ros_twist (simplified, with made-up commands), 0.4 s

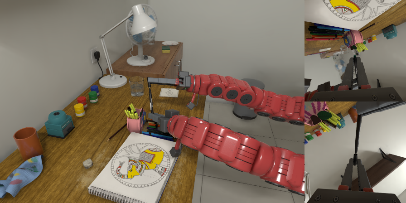R 797 -134 243, 96 26 10, -27 77 58, 12. L 769 -60 142, 68 -66 -30, 73 65 20, 9. Camera 595 562 578, 24 -83 -50, -96 -27 -2

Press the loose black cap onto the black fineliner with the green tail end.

right_twist: {linear: {x: -0.011, y: 0.024, z: -0.036}, angular: {x: 0.00, y: 0.00, z: 0.00}}
right_gripper: {position: 0.000}
left_twist: {linear: {x: 0.000, y: 0.000, z: 0.000}, angular: {x: 0.00, y: 0.00, z: 0.00}}
left_gripper: {position: 0.000}
